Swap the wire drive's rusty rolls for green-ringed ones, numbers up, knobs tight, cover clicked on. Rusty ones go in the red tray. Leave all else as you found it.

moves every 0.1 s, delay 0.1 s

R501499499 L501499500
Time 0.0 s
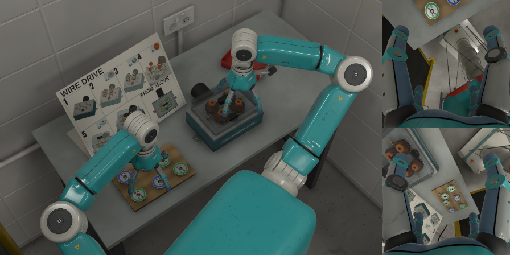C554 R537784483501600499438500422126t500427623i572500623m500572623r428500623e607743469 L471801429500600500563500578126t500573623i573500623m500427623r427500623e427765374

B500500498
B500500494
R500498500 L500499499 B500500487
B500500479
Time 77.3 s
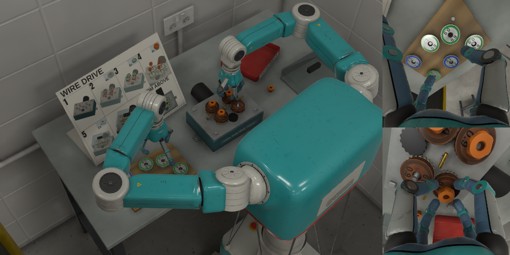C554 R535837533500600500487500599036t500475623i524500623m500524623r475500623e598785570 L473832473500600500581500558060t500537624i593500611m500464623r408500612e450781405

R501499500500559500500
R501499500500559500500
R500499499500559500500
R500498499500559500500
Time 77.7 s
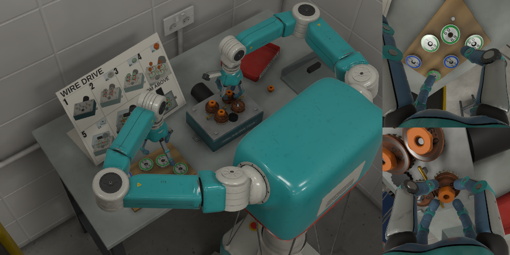C554 R535837534501600500568500574036t500475623i524500623m500524623r475500623e598785570 L473832473500600500581500558060t500537624i593500611m500464623r408500612e450781405

R501498499500559500500
R501499500500559500500
R501499500500559500500
R500499499500560500500
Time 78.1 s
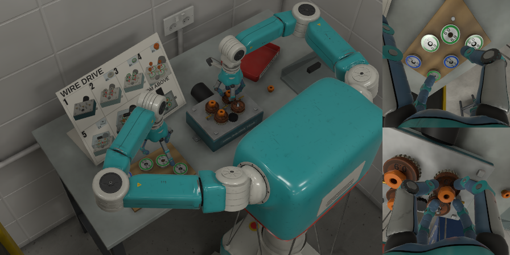C554 R535837534501600500600499496036t500475623i524500623m500524623r475500623e598784570 L473832473500600500581500558060t500537624i593500611m500464623r408500612e450781405

R500498499500559500500e500496500
R500498499500559500500
R501498499500559500500
R501499499500559500500
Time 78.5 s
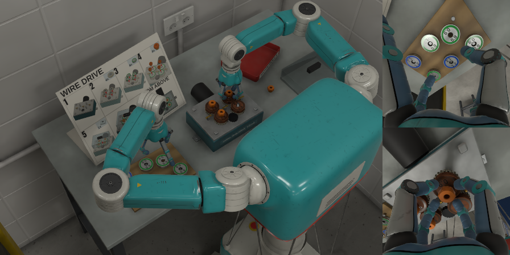C554 R535837533500600500561500420036t500475623i525500623m500524623r475500623e598783570 L473832473500600500581500558060t500537624i593500611m500464623r408500612e450781405

R501499499500559500500
R501499500500560500500
R501499500500555500500
R500499499500535500500
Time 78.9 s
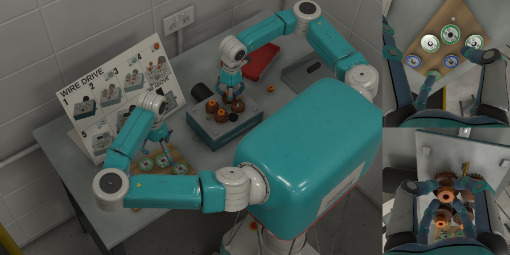C554 R535837534500600500481500402036t500475623i525500623m500524623r475500623e599782570 L473832473500600500581500558060t500537624i593500611m500464623r408500612e450781405

R500498499
R500498499500502500500
hold
hold
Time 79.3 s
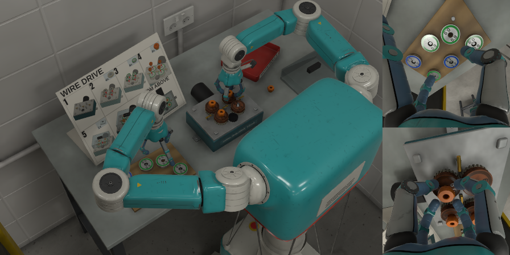C554 R535837534500600500469500405036t500475623i525500623m500524623r475500623e598782570 L473832473500600500581500558060t500537624i593500611m500464623r408500612e450781405

R501499499500499500500t500504500i496500500m500496500r504500500
R501499499500496500500t500505500i495500500m500495500r505500500
R501499500500488500500t500505500i495500500m500495500r505500500
R501499500500477500500t500505500i495500500m500495500r505500500
R500498499500461500500t500505500i495500500m500495500r505500500
